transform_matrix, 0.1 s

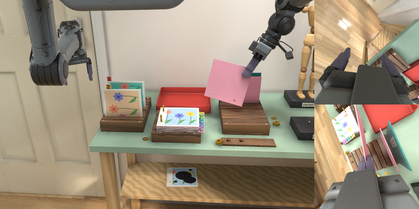R 355 -347 196, -9 51 -86, 95 -23 -23, 5. L 410 333 147, 0 0 -100, 50 -87 0, 94. Base. Camera -773 -166 599, 90 13 -43, 12 -99 -4
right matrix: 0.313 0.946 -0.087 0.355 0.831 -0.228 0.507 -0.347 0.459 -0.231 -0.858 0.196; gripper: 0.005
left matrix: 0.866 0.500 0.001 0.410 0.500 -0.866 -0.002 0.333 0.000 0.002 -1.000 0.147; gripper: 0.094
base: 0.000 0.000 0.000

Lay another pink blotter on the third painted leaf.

right matrix: 0.525 0.845 -0.102 0.326 0.682 -0.346 0.645 -0.312 0.510 -0.408 -0.757 0.192; gripper: 0.000
left matrix: 0.866 0.500 0.001 0.410 0.500 -0.866 -0.001 0.333 0.000 0.002 -1.000 0.147
